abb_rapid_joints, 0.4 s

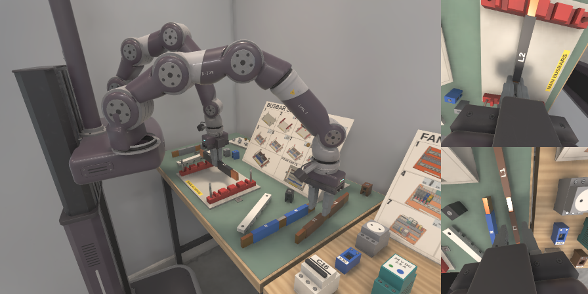R joints 28 60 11 66 0 42 -46, 508 -431 931, 0 0 -100, 30 -95 0, 30. L joints -37 33 31 98 0 18 -44, 352 -31 937, 0 0 -100, -99 -17 0, 10. Torso joints 813. Base. Camera 60 -855 1361, 33 87 -38, 93 -37 -6
T_ROB_R: MoveAbsJ [28.4,60.3,11.0,66.5,0.2,42.2,-45.9], vmax, fine, tool0;
T_ROB_R: g_MoveTo 30.5;
T_ROB_L: MoveAbsJ [-36.9,33.1,30.9,97.8,0.3,18.0,-43.8], vmax, fine, tool0;
T_ROB_L: g_MoveTo 9.5;
Set_torso [813.3];
Set_base [0.0,0.0,0.0];

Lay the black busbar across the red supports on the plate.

T_ROB_R: MoveAbsJ [28.4,60.1,11.1,66.6,0.2,42.1,-45.9], vmax, fine, tool0;
T_ROB_L: MoveAbsJ [-38.3,36.5,30.8,94.6,0.8,17.7,-42.9], vmax, fine, tool0;
T_ROB_L: g_MoveTo 0.4;
Set_base [-0.1,-0.2,0.0];
